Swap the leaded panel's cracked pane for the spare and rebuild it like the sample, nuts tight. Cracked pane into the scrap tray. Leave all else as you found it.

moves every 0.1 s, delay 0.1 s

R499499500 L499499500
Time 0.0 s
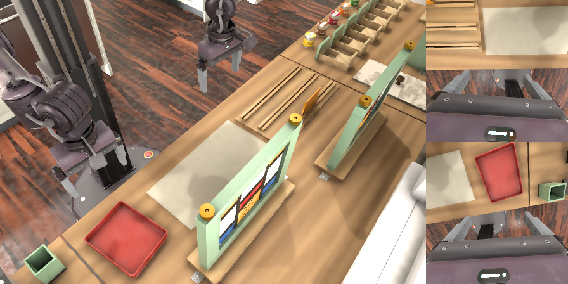C551 R439648345500600500427500431110e373605404 L506641419500600500427500431110e524548486

R500499500
R504496498498500499500
R510491494496500497500
R517484491493500495500
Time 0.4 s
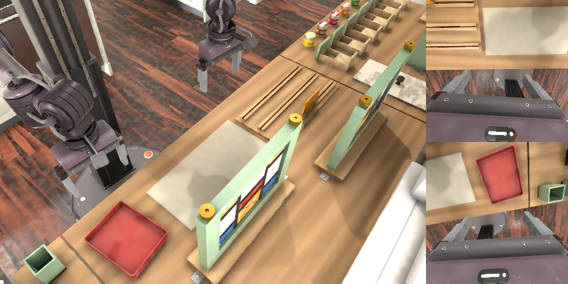C551 R441647344502600497427499431110e373605403 L506641419500600500427500431110e524548486

R525478489491500493500
R531473489489500492500
R537467490487500490500
R540462493487500488500
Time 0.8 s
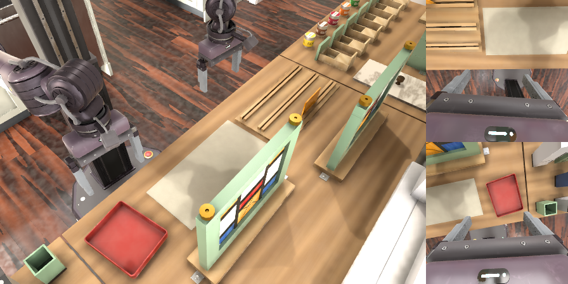C551 R456635339514597480427496432110e372605392 L506641419500600500427500431110e524548486

R542459497487499486500
R543457503487498484500e505493464
R541458511488497483500e504491462
R537461518489495483500e501488459
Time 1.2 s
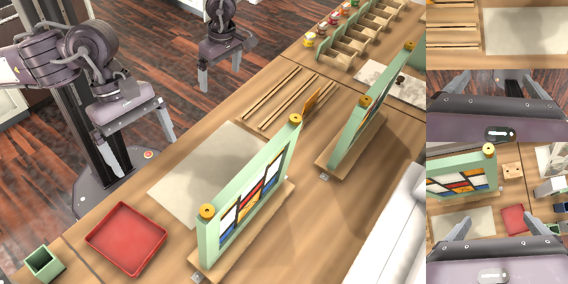C551 R475616341536586463428499430110e374602376 L506641419500600500427500431110e524548486

R531468524491494484500e500484457
R524475529494493485500e499480458 L498499500
R517484531496491488500e498476459
R509494531496489492500e498474461
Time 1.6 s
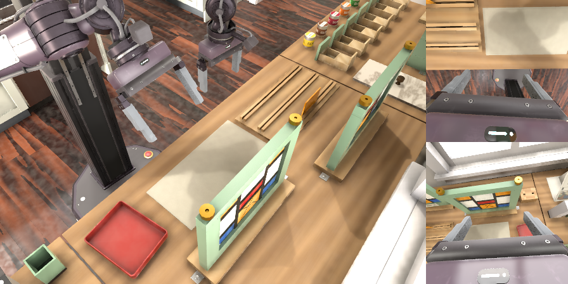C551 R487605353557571459437506423110e373593357 L506641419500600500427500431110e524548486

R501503528496488495500e497471462
R495512523496488499500e499470466
R488518516495488504500e501470470
R482523507493488507500e499468473
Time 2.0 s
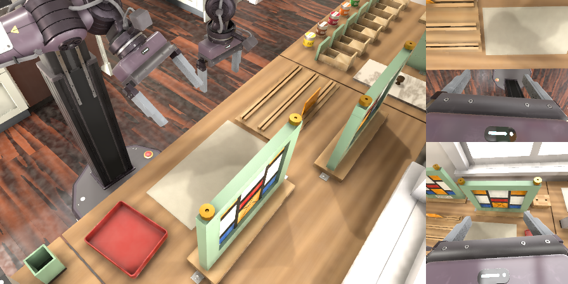C551 R485610363564568465451501413110e372579340 L506641419500600500427500431110e524548486

R477525498493489509500e497467475
R473526491493491510500e496468479
R470526485493493511500e495471482
R467525481494495511500e495471485
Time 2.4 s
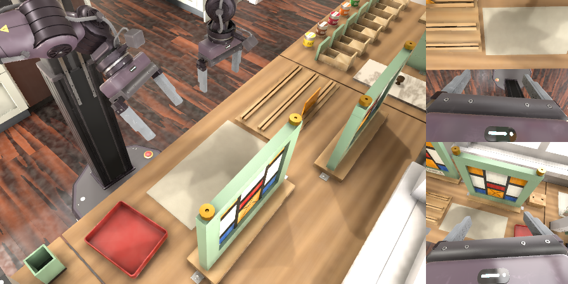C551 R474622359559573465465484408110e370564331 L506641419500600500427500431110e524548486

R466522478495497511500e494473487
R467518477495498510500e493475490
R468515477496500509500e493478492
R470513479497501508500e494481494
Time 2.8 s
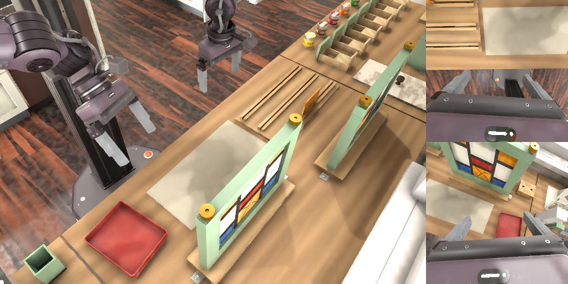C551 R460630349549578461471473408110e367553326 L506641419500600500427500431110e524548486

R473510482498501507500e495484496
R477507485498501506500e496488497
R483505488499501505500e498491498
R488503492e499493500
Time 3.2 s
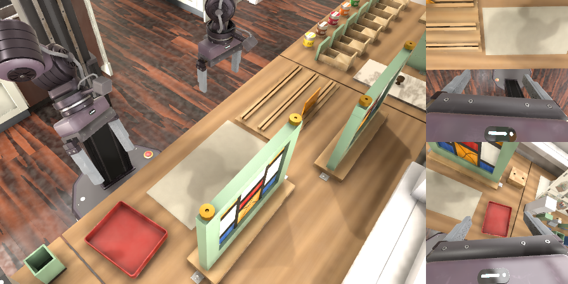C551 R450634342541582459473468409110e364547324 L506641419500600500427500431110e524548486

R493502496499501501500e499497499
hold
hold
hold
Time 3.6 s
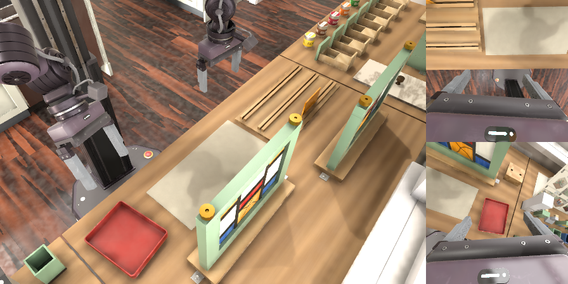C551 R449635341539582458472467410110e364546324 L506641419500600500427500431110e524548486

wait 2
R499499501
hold
R498499501
hold
R499499501
hold
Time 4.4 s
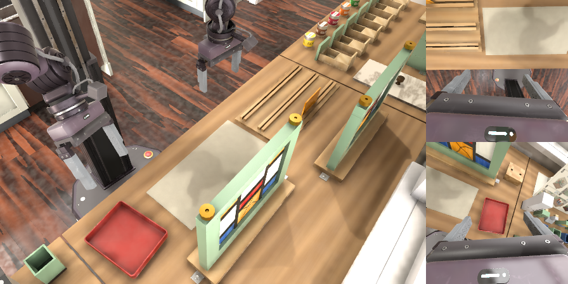C551 R448634341539582458472467410110e363546324 L506641419500600500427500431110e524548486

R499499501500500500460 L499499501500500500460
R500498501502500502460 L499498500500506500460
R500495501503501503460 L499497498500515500460
R500493501503501504500 L498495495500527500500
R499493501504501504460 L498492493500539500460
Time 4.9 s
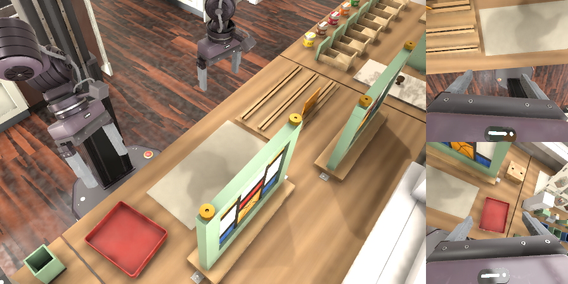C551 R449633341537584460473469409090e366546324 L506640418500600500417500444088e524548485

R500491501506502506460 L498491492500546500462e504489487
R500487502508503508473 L497491492500548500500e505485486
R500485502510504509500 L498491492500548500500e504488488
R500484502511505509500 L498491492500548500500e503491489
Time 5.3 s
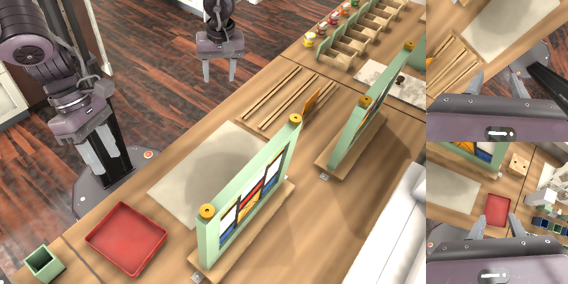C551 R449629342527591468472476407042e371544323 L505637415500600500401500511042e526543480

R500483503511506509500e519483498 L498490492499548500500e502489489
R500483503511505509500e519477498 L497490492500548500500e502485485
R500483503512505509500e516478499 L498491492500548499500e502486486
R500484503512506508500e514480500 L498491492500548500500e501490488
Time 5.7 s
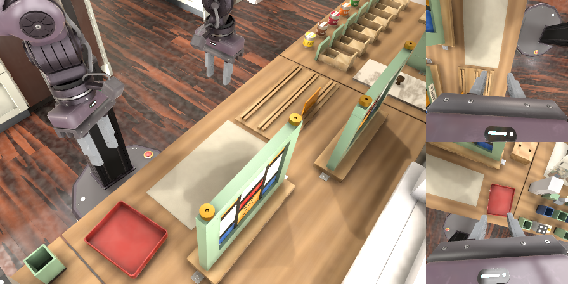C551 R449621342511598483467488406042e378535323 L505633411500600500434500575042e527537475

R500486503510505506500e511484501 L497491492500548500500e501492490
R500490502507504504500e508488501 L498490492500548500500e500491489
R499493502506503503500e506491501 L497491492500548500500e500491487
R500493502505503503500e506492501 L497491492500548500500e499491487
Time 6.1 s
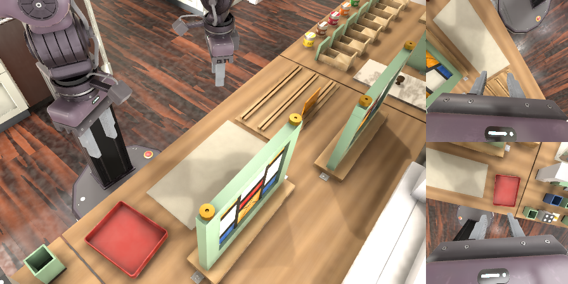C551 R450616343502600496461498408042e381529323 L504629407500600500502500600042e527533471

R499495502503502502500e504495500 L498491492499548500500e499491488
R499497501 L498491492499547500500
R499499501 L498491492500547500500
L498490492500548500500
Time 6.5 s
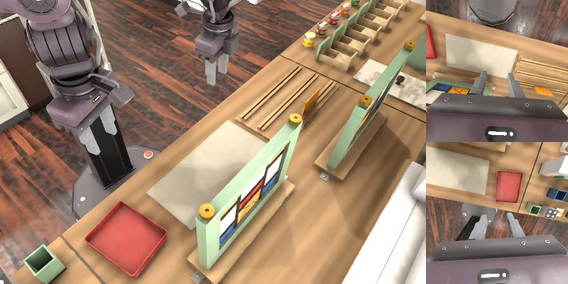C551 R450615343500600500459500409042e382528323 L504625403500600500568500573042e527529467

L498491492500548500500
L497491492500548500500
L497491492500548500500e498487489
L498490492500548500500e497486488
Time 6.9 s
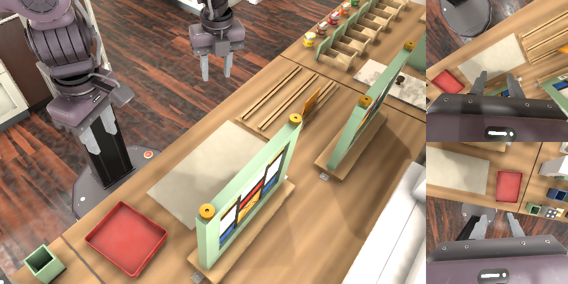C551 R450615343500600500459500409042e382528323 L503621399500600500600500508042e526524463

L498490492500548500500e497488489
L498491492500548500500e497488490
L498492492500548500500e497490490
L498491492500547500500e496490489
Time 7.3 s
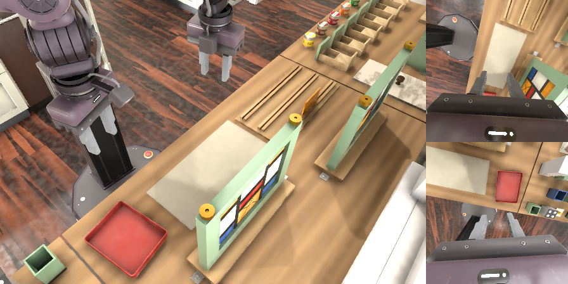C551 R450615343500600500459500409042e382528323 L502618395500600500579500438042e524519459

L498492494500539500500e496489491
L498494496499527500500
L498497499500515500500
L499499501
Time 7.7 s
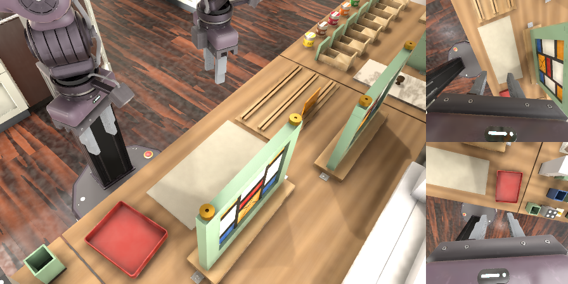C551 R450615343500600500459500409042e382528323 L502615392500600500538500407042e523515456

L500499501500501500500
hold
hold
B503500501
